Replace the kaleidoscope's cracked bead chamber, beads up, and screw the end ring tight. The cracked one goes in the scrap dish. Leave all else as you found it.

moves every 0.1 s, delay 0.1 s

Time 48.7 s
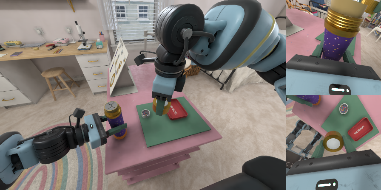C543 R516565304500600500535500594057e590525307 L479586307579524557558500419055e372557234 E485542

R502555500500509500500e507527502
R500554500500508500500e504526502
R500548499500507501500e501524501
R500540499500506501500e503521500
R500529500500505500500e502515500
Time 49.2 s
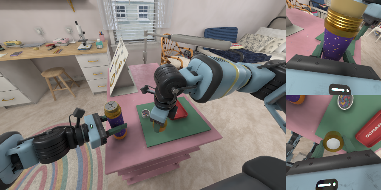C543 R517593304500600500549500587057e594539308 L479586307579524557558500419055e372557234 E485542

R500519501500503500500e500509500
R500510500
hold
hold
R500506500
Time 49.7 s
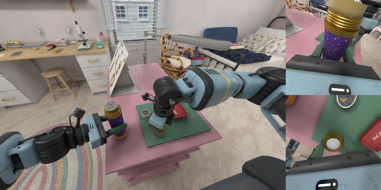C543 R517601304500600500552500585057e594544308 L479587307579524557558500419055e372557234 E485542

R500512500
R500513500
R500510500
R500506500
hold
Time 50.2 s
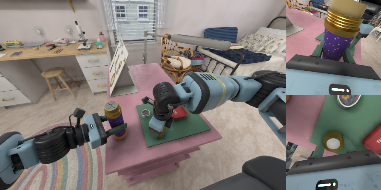C543 R517606304500600500552500585057e594547308 L479587307579524557558500419055e372557234 E485542

hold
R500500500
hold
hold
hold
R500500500500500500513
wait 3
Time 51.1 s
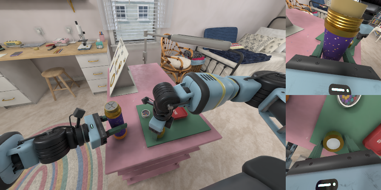C543 R517606304500600500552500585070e594547308 L479587307579524557558500419055e372557234 E485542

R500496500
R500486500
R500473500
R500460500
R500450501
